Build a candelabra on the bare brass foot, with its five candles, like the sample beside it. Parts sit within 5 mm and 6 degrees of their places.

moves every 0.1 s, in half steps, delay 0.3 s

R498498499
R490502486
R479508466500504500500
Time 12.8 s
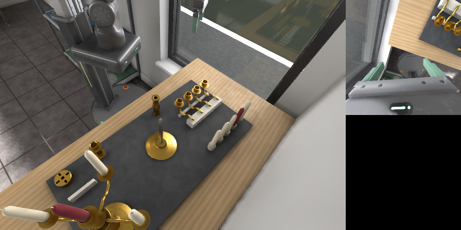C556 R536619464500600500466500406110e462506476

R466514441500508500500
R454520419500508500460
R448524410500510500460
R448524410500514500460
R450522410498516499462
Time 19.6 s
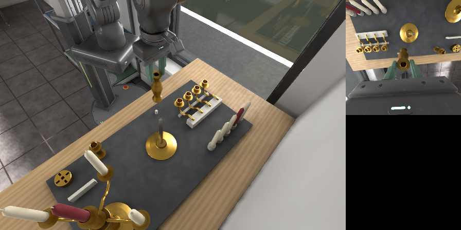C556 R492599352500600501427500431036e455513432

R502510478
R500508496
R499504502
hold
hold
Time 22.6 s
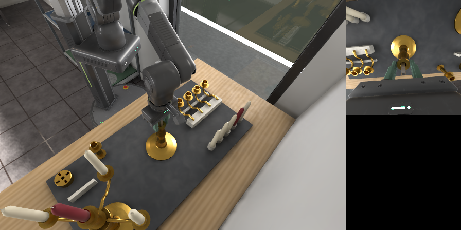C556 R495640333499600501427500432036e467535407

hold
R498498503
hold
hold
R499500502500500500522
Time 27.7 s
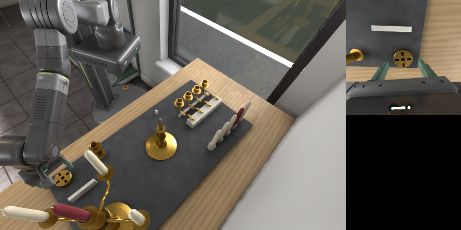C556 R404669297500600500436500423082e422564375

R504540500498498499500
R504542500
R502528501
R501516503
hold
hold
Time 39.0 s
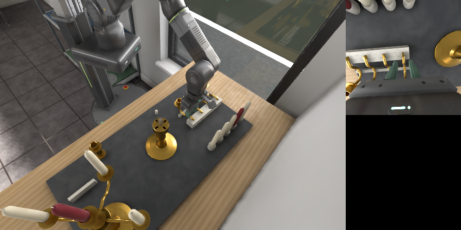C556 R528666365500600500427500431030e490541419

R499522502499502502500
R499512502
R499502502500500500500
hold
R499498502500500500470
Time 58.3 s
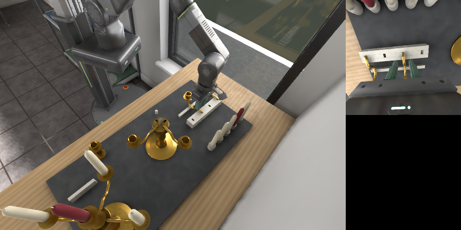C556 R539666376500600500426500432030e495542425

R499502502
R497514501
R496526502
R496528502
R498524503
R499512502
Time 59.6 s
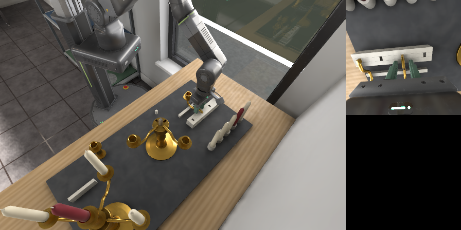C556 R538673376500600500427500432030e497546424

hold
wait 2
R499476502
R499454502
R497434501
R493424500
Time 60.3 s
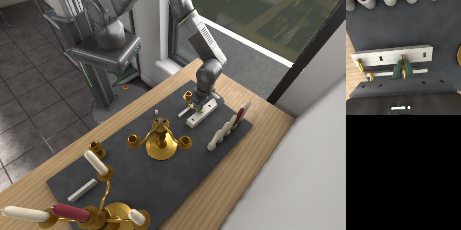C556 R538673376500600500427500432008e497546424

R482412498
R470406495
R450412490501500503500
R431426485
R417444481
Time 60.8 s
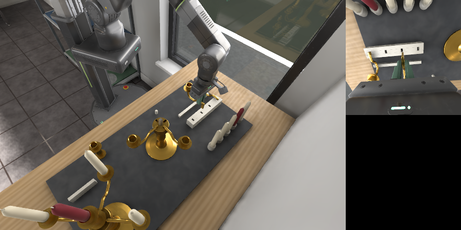C556 R537657375500600500427500432008e490535428

R409458476
R408464466
R413466455
R423466442501500503500
R431466433
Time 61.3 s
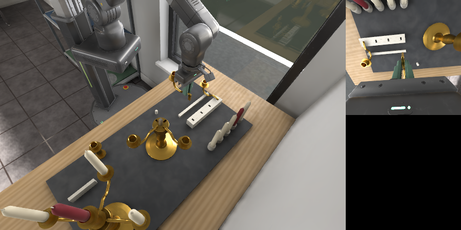C556 R517636370500600500427500432008e474522430

R438468426
R443472422502500501500
R452484430
R463496446
R479506470
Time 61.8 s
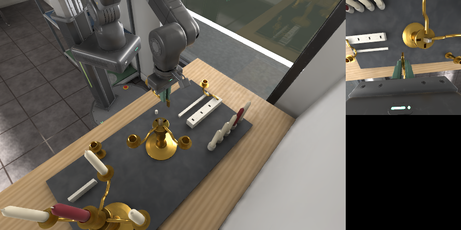C556 R497627353499600501427500432008e463520424

R492510490
R499508502
R500502504
hold
hold
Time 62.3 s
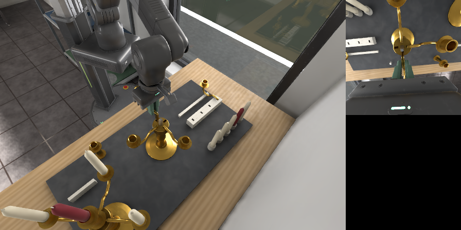C556 R489627340499600501427500432008e461524416

R498502503
R498506503500498500500
R499506502
R499504502
R499506502
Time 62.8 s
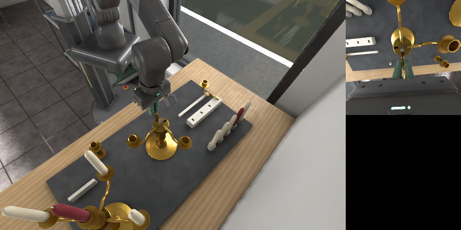C556 R488629340499600501427500432008e461524416

R498508503
R498512503
R499514502
R499518502
R500518504
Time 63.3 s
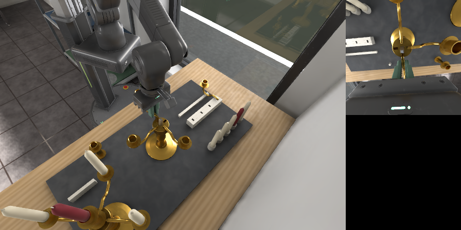C556 R488631340499600501427500431008e461525415

R500514504
R498508503
hold
hold
R499498502
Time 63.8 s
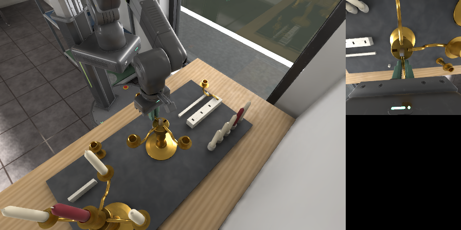C556 R488636340498600501427500431008e463527413

hold
R499500502500500500522
hold
hold
hold
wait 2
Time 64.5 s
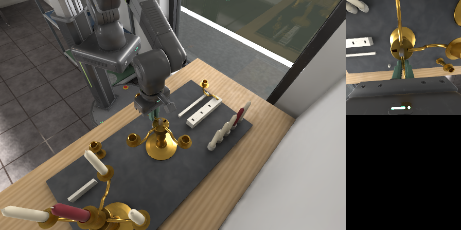C556 R488636340499600501427500431008e463527413

hold
hold
R501472506
R506450509
R529458525
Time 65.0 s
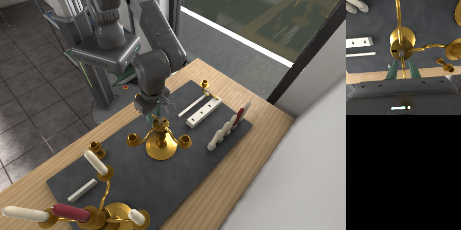C556 R488637340499600501427500431030e463527413

R553484543
R568510557
R574528563
R578536563
R578538563
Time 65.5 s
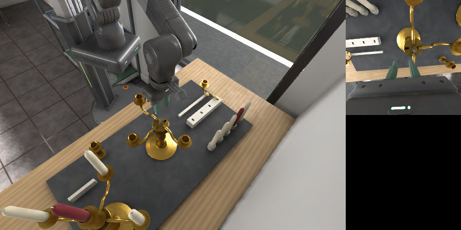C556 R495629345499600501427500431030e464524418

R577538562499500497500
R576536564
R577536565
R578538563
R578538563498500499500
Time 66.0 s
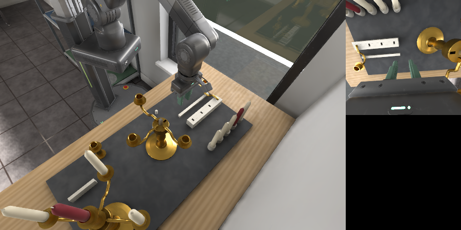C556 R519640364499600501427500431030e476526424

R577536562
R577536562
R577538562
R577542562
R572542559499502497500
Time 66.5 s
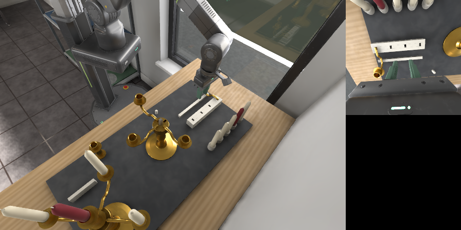C556 R539650380499600500427499431030e490533431

R552542545
R531538526
R514526511
R502514504
hold
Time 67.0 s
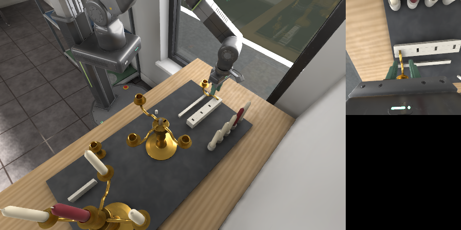C556 R559663396500600500427500432030e503543438

hold
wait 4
R498498499
hold
hold
hold
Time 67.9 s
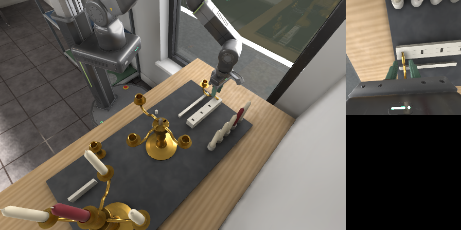C556 R560666396500600500427500432030e505545438

R499514502500498500500
R499526502
R499528502
R497522501
R497512501
hold
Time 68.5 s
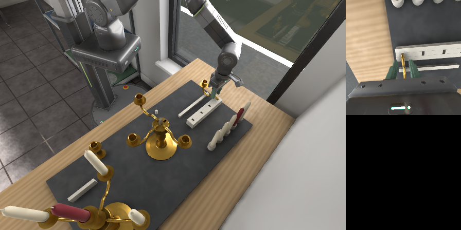C556 R560670396500600500427500431030e506547438

hold
R500498500500500500470
hold
R499500502
hold
hold
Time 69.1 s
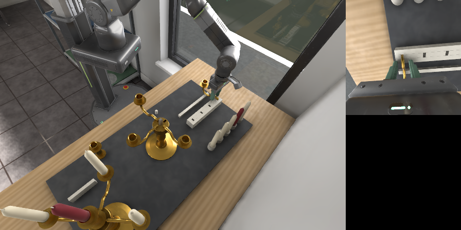C556 R560672396500600500427500431030e508549437

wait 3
R497476501
R496454500
R490444494500504500500
R478444482500512500500
R461444461500526500500
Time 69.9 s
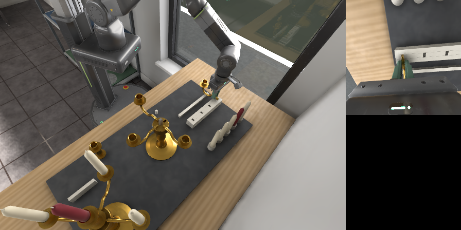C556 R560671396500600500427500431008e507548437

R441446444500538500500
R432448436500548500500
R428450434502556501500
R428452434502560501500
R430454435500562500500
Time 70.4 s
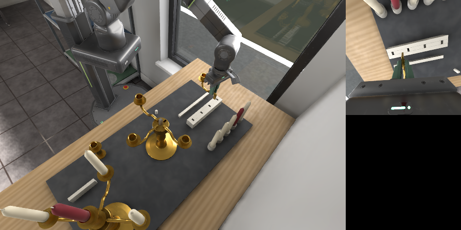C556 R552656388501600500416500446008e497538435

R430452435500564500500
R427452435500566500500
R428452434500566500500
R430450435502564501500
R430452435502558501500
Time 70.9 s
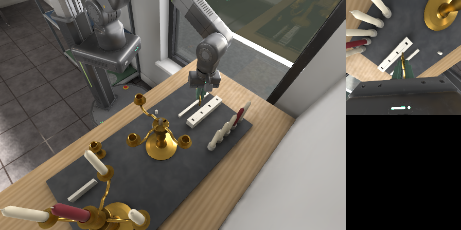C556 R532643369501600501400501502008e484530427

R430452435500554500500
R431456438500546500500
R435464442500538500500
R454486457500524500500
R474506477500512500500
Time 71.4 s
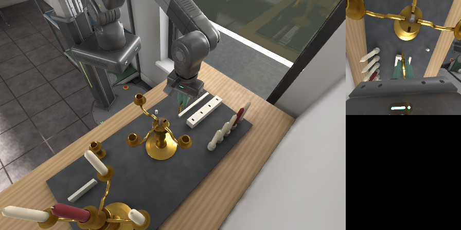C556 R513630350501600501418501557008e472527420

R488510493
R496506500
hold
hold
hold
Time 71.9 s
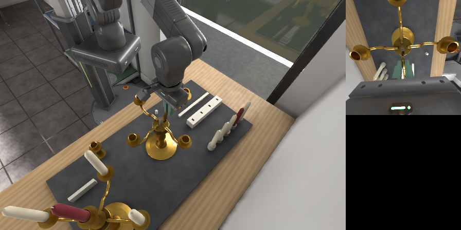C556 R502627340501600501432500573008e467528415

hold
R500498504
hold
R500496504
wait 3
R499502502503500499500
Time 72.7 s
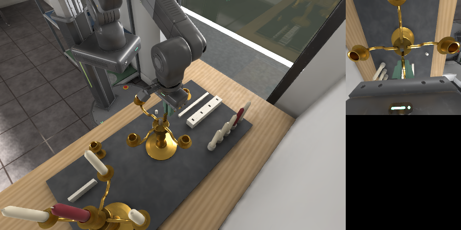C556 R502628340501600501431500573008e467528415

R498506503506502499500
R496506502
R498504503
R500506504
R501508503
R499512502
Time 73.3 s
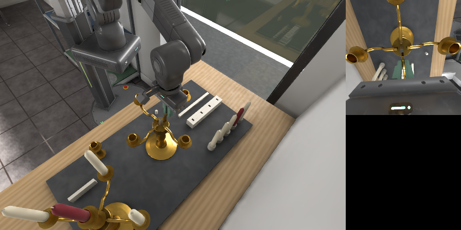C556 R502629340502600503432499573008e467529414

R499516502
R500518504
R500516504
R501512503
R501510503
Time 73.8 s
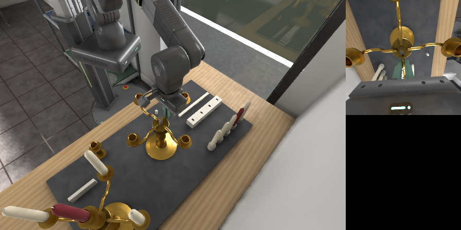C556 R502633340502600503432499573008e468530413

hold
hold
R498500503500500500522
hold
hold
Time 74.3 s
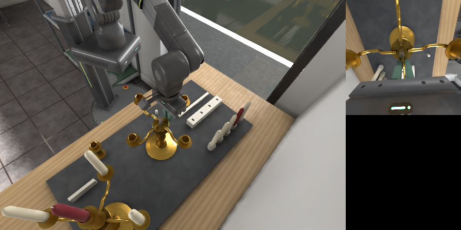C556 R502636340501600503432499573008e469531412

hold
hold
hold
hold
hold
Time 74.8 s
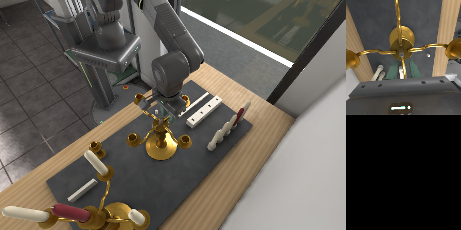C556 R502637340501600503432499573030e469531412

R499470502500498500522
R493442500498494499500
R470426495498486499500
R445424489500478500500
R420446481500472500500
R404474475498468499500
R400494475497464501500
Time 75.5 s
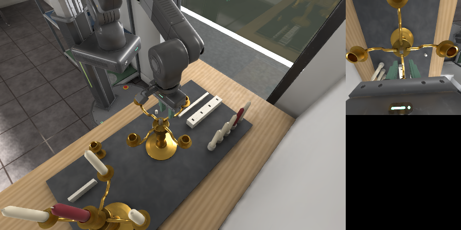C556 R499626339502600503428499569030e465527415

R403506477497462501500
R406516477497464501500
R408526478499464502500
R411534480499462502500
R413540481497462501500
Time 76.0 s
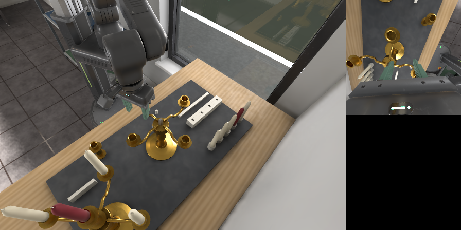C556 R474620332501600502410501543052e453523413

R413548481497464501500
R414554479499466502500
R418562479499468502500
R426568482499472502500
R450564490499480502500
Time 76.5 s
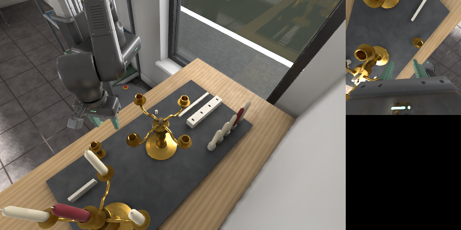C556 R452629327501600501401501513052e443526406

R474554496498488499500
R491534499498494499500
R497516501
R499504502
hold
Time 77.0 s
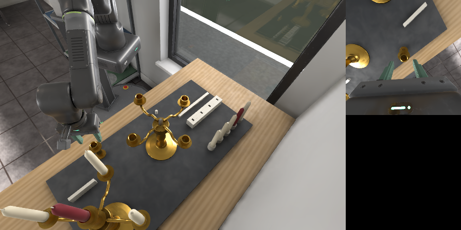C556 R433648322500600500401500486052e437534396

hold
hold
R501520503
R502538504
R502540504501500503500
R501530503
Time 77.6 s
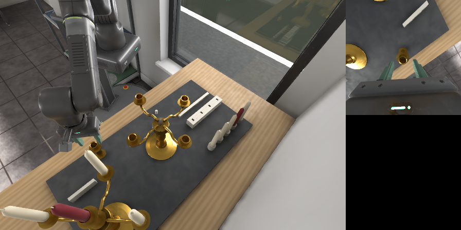C556 R433650321500600500401500486052e437535395

R501516503
R499504502
hold
R499498502498500499460
R499498502500500500460
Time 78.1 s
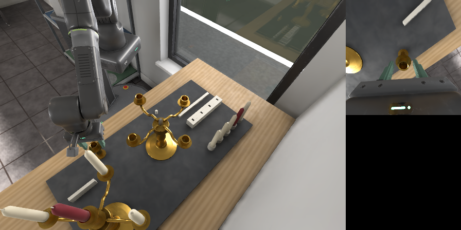C556 R433659322499600500401499486052e438539391

R499498502500500500460
R501498503500500500460
R501498503500500500471
hold
hold
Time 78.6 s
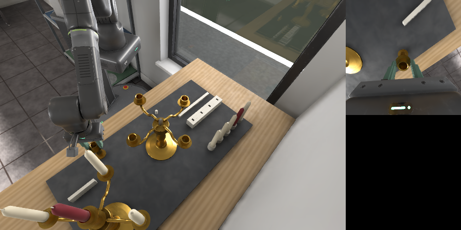C556 R433659322499600500401499486029e438539391

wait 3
R499476502
R499450502
R502430501498498499500
R505418503500494500500
R516406505500488500500
R526402507500482500500
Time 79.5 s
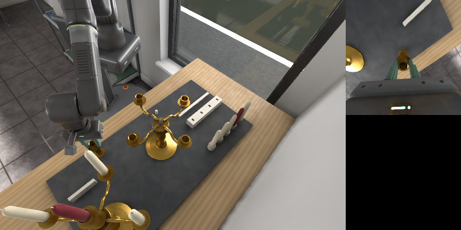C556 R433654322499600500401499486028e438537393

R541404509500480500500
R555410511500478500500
R569418515500476500500
R576430517500474500500
R585440518501474498500
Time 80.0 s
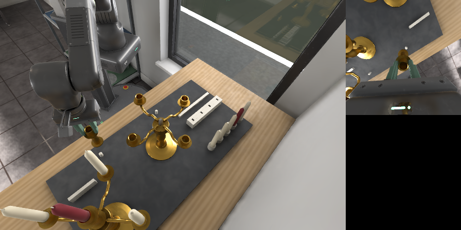C556 R439630323499600500404499473028e439526404

R590448519501474498500
R593456521500476500500
R596460520500476500500
R596460520500478500500
R593462521500480500500
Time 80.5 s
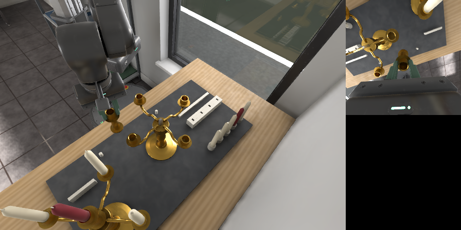C556 R461611327500600500413500450028e447521413

R589470520501484498500
R581482518501488498500
R552498511498492499500
R522510507
R504510505
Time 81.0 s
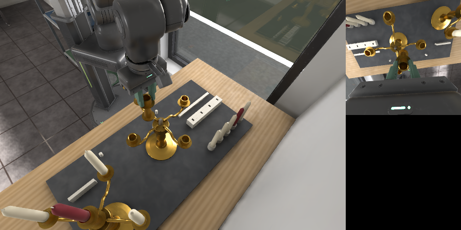C556 R488601332499600501425500434028e458522417

R501504503
R498500503
R498498503
hold
hold
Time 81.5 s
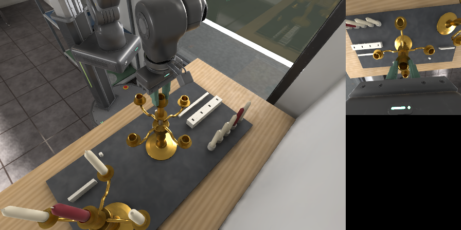C556 R495603333500600500427500432028e461523417

R496502502
R496506502
R496506502
R498506503
R498508503
R499512502
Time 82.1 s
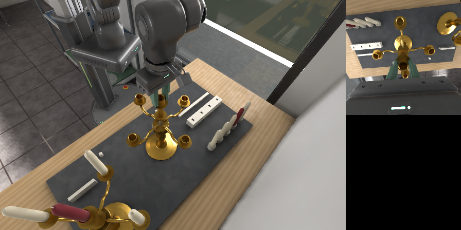C556 R495604333500600500427500432028e461523417

R499518502
R498524503
R498526503
R500526504
R501518503
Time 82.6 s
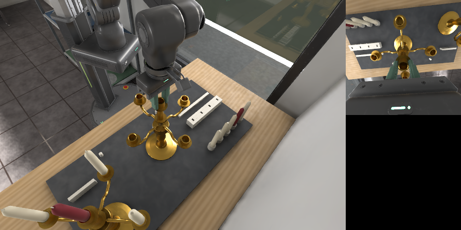C556 R495607333500600500427500432028e461524416

R499508502
R498502503
hold
hold
R498500503502500501522
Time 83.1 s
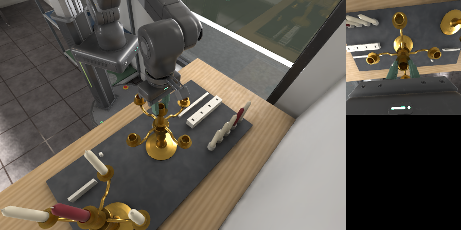C556 R495614333500600500427500432028e462525415

hold
hold
hold
R499498502
hold
